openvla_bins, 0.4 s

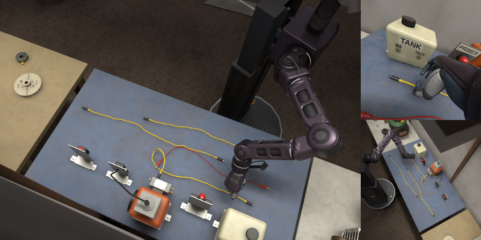R 229 283 1125, 25 57 78, -58 73 -35, 9, tips 15 24 90, 15 55 92, 6 37 62, -8 34 55, -18 33 50. Base. Camera 1197, 2 -42 -91

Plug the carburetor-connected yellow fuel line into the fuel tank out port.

127 131 128 128 121 110 30 128 128 128 128 128 128 128 128 128 128 128 128 128 128 128 128 128 128
